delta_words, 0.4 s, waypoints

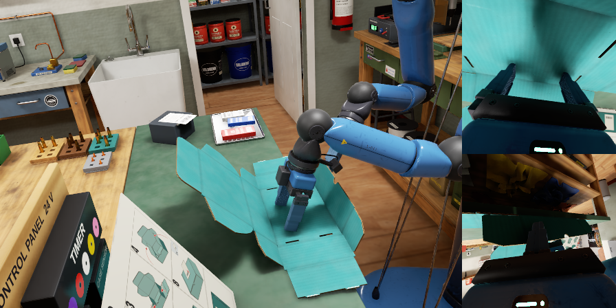R 192 541 904, -53 62 -57, 73 -1 -69, 0. L 66 572 770, -32 95 -4, 11 0 -99, 90. Base. Camera 1493, -5 46 88, 99 11 0

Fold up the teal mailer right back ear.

R left 55 up 6 near 7 tipaway 0 open 1 L right 2 down 13 away 1 tipright 1 open 1 B500500500
